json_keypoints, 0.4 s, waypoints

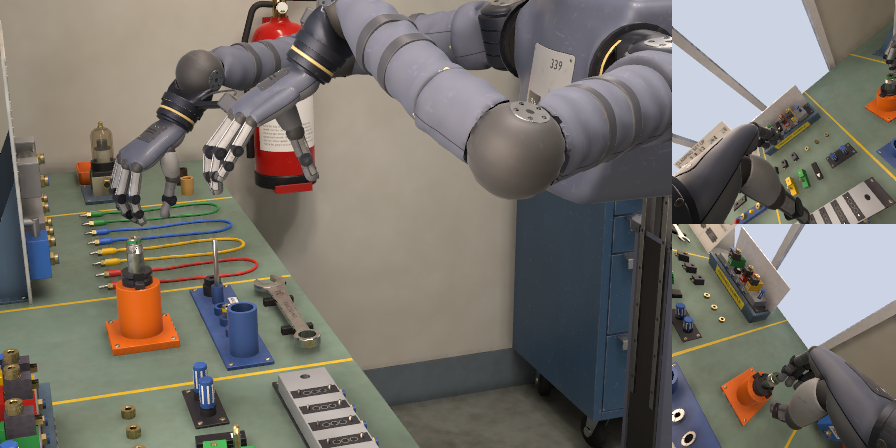R 649 -229 193, 3 -2 -100, 89 45 2, 29, tips 15 25 124, 21 68 126, 4 69 126, -12 69 122, -28 71 109. L 542 117 334, 0 0 -100, -100 0 0, 96, tips 15 12 123, 21 -106 124, 4 -106 125, -13 -107 122, -28 -104 102. Base. Camera 775 1385 697, -23 -92 -31, -97 25 -2
{"right": {"points": [645.9, -226.9, 313.0, 627.3, -239.7, 192.6, 670.8, -217.8, 193.4], "thumb": [14.9, 24.8, 124.4], "index": [20.8, 68.4, 125.5], "middle": [4.1, 68.7, 125.7], "ring": [-12.1, 69.0, 121.7], "little": [-28.0, 71.2, 109.5]}, "left": {"points": [541.6, 117.4, 453.7, 483.5, 117.3, 333.7, 599.5, 117.3, 333.6], "thumb": [15.1, 12.0, 123.1], "index": [21.1, -105.7, 124.2], "middle": [4.0, -106.2, 125.3], "ring": [-12.5, -106.9, 121.5], "little": [-28.1, -104.4, 102.2]}, "base": [0.0, 0.0, 0.000]}

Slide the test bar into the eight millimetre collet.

{"right": {"points": [562.9, -271.9, 308.3, 550.4, -280.7, 187.0, 596.8, -278.1, 191.0], "thumb": [15.0, 26.6, 124.4], "index": [20.8, 67.0, 125.5], "middle": [4.1, 66.9, 125.7], "ring": [-12.1, 68.7, 121.7], "little": [-27.0, 70.0, 109.5]}, "left": {"points": [541.3, 117.0, 453.9, 483.3, 117.0, 333.9, 599.3, 117.0, 333.9]}}
